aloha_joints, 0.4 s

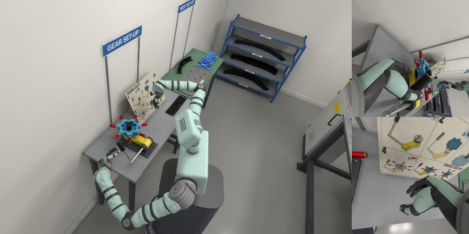R joints 93 124 -89 112 -105 99 -145, 319 -490 176, -30 49 -82, 42 -70 -58, 31, tips 12 18 104, 18 61 105, 3 61 105. L joints 53 31 -37 86 132 -59 78, 494 -50 157, -50 -84 21, -63 52 57, 48, tips 12 -9 104, 18 -70 105, 3 -70 105. Torso joints 229. Base. Camera 198 738 1301, -2 -72 -69, -98 -12 15
[0.917, 0.536, -0.654, 1.502, 2.311, -1.032, 1.354, 0.60, 0.012, -0.009, 0.104, 0.018, -0.070, 0.105, 0.003, -0.070, 0.105, 1.622, 2.160, -1.559, 1.959, -1.841, 1.733, -2.529, 0.38, 0.012, 0.018, 0.104, 0.018, 0.061, 0.105, 0.003, 0.061, 0.105, 0.229, 0.000, 0.000, 0.000]

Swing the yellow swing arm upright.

[0.926, 0.514, -0.686, 1.558, 2.230, -0.960, 1.407, 0.60, 0.012, -0.009, 0.104, 0.018, -0.070, 0.105, 0.003, -0.070, 0.105, 1.622, 2.159, -1.560, 1.960, -1.841, 1.732, -2.527, 0.38, 0.013, 0.017, 0.104, 0.018, 0.061, 0.105, 0.003, 0.060, 0.105, 0.229, 0.000, 0.000, 0.000]
